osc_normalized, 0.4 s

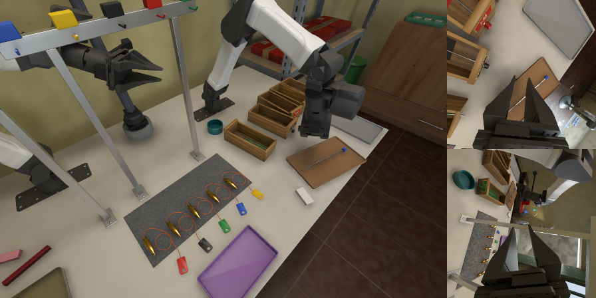R 142 77 1045, 66 68 -31, 10 33 94, 26. L 439 451 867, 6 37 -93, 87 44 23, 24. Camera 650 -97 1301, -54 41 -74, 62 78 -2

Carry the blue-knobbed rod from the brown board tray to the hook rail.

[0.000, 0.000, 0.000, 0.000, 0.000, 0.000, 0.31, 0.289, -0.143, -0.036, 0.071, 0.147, -0.627, 0.37]
